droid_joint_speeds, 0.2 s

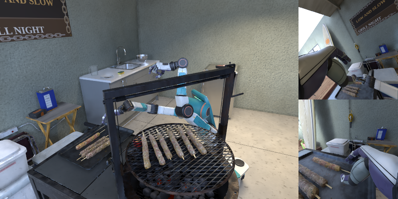R joints 128 19 -68 55 -135 67 -91, 919 -118 88, 55 41 -73, 73 -66 18, 44, tips 15 18 122, 24 77 123, 6 77 123, -8 31 78, -19 32 70. L joints 158 -2 -20 62 40 -105 35, 545 -31 458, 52 -40 -76, -77 16 -61, 45, tips 15 -17 122, 23 -77 123, 6 -78 123, -9 -31 78, -18 -32 71. Torso joints 14. Camera 935 1172 781, -26 -89 -38, -96 29 -4

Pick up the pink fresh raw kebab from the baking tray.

[-0.07, -0.40, -0.19, -0.64, -0.51, -0.51, 0.36, 0.53, 0.000, 0.000, 0.000, 0.000, 0.000, 0.000, 0.000, 0.000, 0.000, 0.000, 0.000, 0.000, 0.000, 0.000, 0.000, 0.00, 0.00, 0.00, 0.00, 0.00, 0.00, 0.00, 0.52, 0.000, 0.000, 0.000, 0.000, 0.000, 0.000, 0.000, 0.000, 0.000, 0.000, 0.000, 0.000, 0.000, 0.000, 0.000, 0.000]
